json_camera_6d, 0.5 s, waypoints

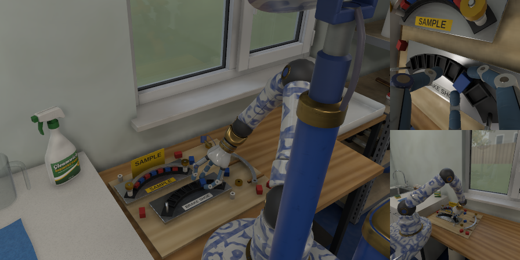R 23 178 1260, -56 77 31, 78 36 52, 46, tips 0 -31 147, 27 16 147, -27 15 147. Base. Camera 905, 1 -83 -55
{"arm": {"position": [0.023, 0.178, 1.260], "rotation": [-0.287, -0.531, 0.797, 0.776, 0.359, 0.519], "gripper": 0.046, "thumb": [0.000, -0.031, 0.147], "index": [0.027, 0.016, 0.147], "middle": [-0.027, 0.015, 0.147]}, "base": [0.000, 0.000, 0.000]}

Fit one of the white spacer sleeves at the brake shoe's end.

{"arm": {"position": [0.023, 0.168, 1.253], "rotation": [-0.287, -0.531, 0.797, 0.776, 0.359, 0.519], "gripper": 0.048, "thumb": [0.000, -0.031, 0.147], "index": [0.028, 0.016, 0.147], "middle": [-0.028, 0.016, 0.147]}, "base": [0.000, 0.000, 0.000]}
